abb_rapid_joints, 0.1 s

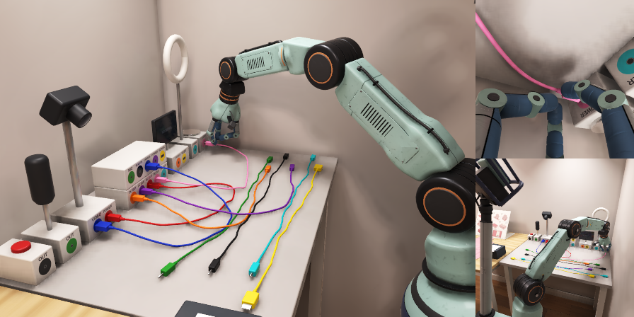R joints 31 34 58 7 55 -35, 620 -355 40, 31 -20 -93, 95 8 30, 10, tips 0 -5 132, 15 8 146, -15 9 147. Torso joints 51. Base. Camera 150 843 446, 30 -89 -35, -95 -32 -2
MoveAbsJ [31.3,34.1,58.1,7.1,54.6,-34.8], vmax, fine, tool0;
g_MoveTo 10.1;
Set_thumb [0.0,-5.1,132.4];
Set_index [14.6,8.3,146.2];
Set_middle [-14.9,8.7,146.7];
Set_torso [50.7];
Set_base [0.0,0.0,0.0];

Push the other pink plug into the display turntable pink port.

MoveAbsJ [31.2,34.2,58.3,7.1,54.4,-34.8], vmax, fine, tool0;
g_MoveTo 9.8;
Set_thumb [0.0,-5.2,132.0];
Set_index [14.8,8.6,146.4];
Set_middle [-14.7,8.8,146.8];
Set_base [0.1,0.0,0.0];
